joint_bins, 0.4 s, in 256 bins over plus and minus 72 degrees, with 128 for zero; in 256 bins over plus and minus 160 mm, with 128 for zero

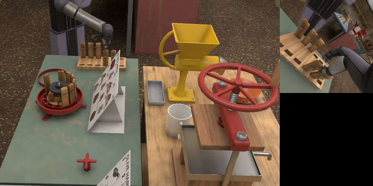R joints 99 38 57 80 -39 -75 -113, 457 -114 166, 0 0 -100, -72 69 0, 24, tips 13 21 105, 20 58 105, 5 58 105, -8 34 56. Torso joints 828. Base. Camera 1844 -1364 1225, -52 61 -60, 73 68 6

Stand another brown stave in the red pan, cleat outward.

122 126 127 124 128 132 124 57 128 132 127 128 126 128 128 126 127 128 128 127 128 128 128 128
